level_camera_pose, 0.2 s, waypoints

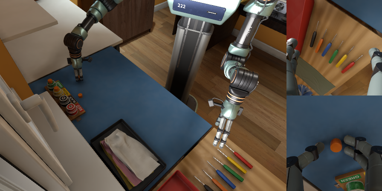R -334 818 805, -9 100 -2, 30 0 -95, 36, tips 0 -27 145, 12 25 146, -12 26 147. L 338 672 376, -15 92 -38, 33 40 85, 126, tips 0 75 145, 12 -74 147, -12 -74 147. Base. Camera 837, 4 77 63, 100 -5 0
R417705451491600498530500405036t500500500i500500500m500500500 L585668344485592462533540585126t500500500i500500500m500500500 B500500500

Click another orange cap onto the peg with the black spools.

R417704451491600498530500405027t500504500i500496500m500495500 L585668344485591462533540585126i500501499m500501500
